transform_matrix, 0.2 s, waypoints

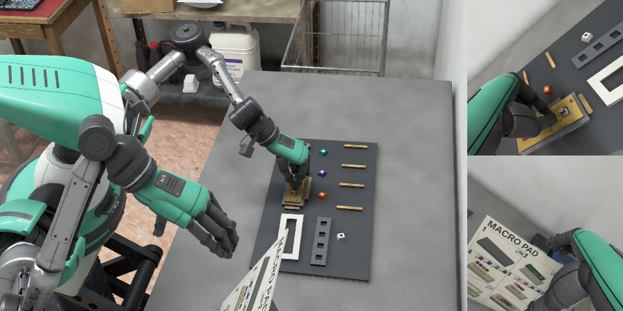R 466 -279 387, 0 0 -100, 100 0 0, 96, tips 15 -12 123, 21 106 124, 4 106 125, -13 107 122, -28 104 102. L 525 210 46, 2 0 -100, -100 -3 -2, 0, tips 15 -43 125, 16 -54 126, 7 -44 70, -10 -40 61, -21 -39 56. Base. Camera 743 -859 1077, -25 72 -65, 97 24 -10
right matrix: 0.001 1.000 0.002 0.466 1.000 -0.001 0.002 -0.279 0.002 0.002 -1.000 0.387; gripper: 0.096; thumb: 0.015 -0.012 0.123; index: 0.021 0.106 0.124; middle: 0.004 0.106 0.125; ring: -0.013 0.107 0.122; little: -0.028 0.104 0.102
left matrix: 0.031 -0.999 0.015 0.525 -1.000 -0.031 0.001 0.210 -0.001 -0.015 -1.000 0.046; gripper: 0.000; thumb: 0.015 -0.043 0.125; index: 0.016 -0.054 0.126; middle: 0.007 -0.044 0.070; ring: -0.010 -0.040 0.061; little: -0.021 -0.039 0.056
base: 0.000 0.000 0.000

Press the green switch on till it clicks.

right matrix: 0.001 1.000 0.000 0.469 1.000 -0.001 0.002 -0.279 0.002 0.000 -1.000 0.387
left matrix: 0.032 -0.999 0.005 0.526 -0.999 -0.032 0.002 0.216 -0.002 -0.005 -1.000 0.053; thumb: 0.015 -0.049 0.123; index: 0.017 -0.048 0.124; middle: 0.007 -0.044 0.067; ring: -0.010 -0.040 0.060; little: -0.021 -0.040 0.055
